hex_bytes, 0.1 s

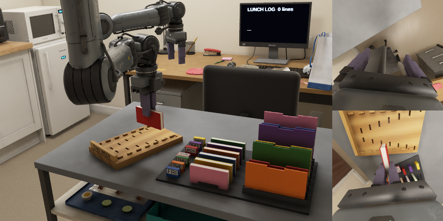R -71 414 1066, 0 100 0, 68 0 73, 13. L 31 362 1563, 0 100 0, -42 0 91, 94. Base. Camera 1410, -1 36 93, 100 4 0

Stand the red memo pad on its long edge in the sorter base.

8C370580380D809840E6A800800800800800800000800800800
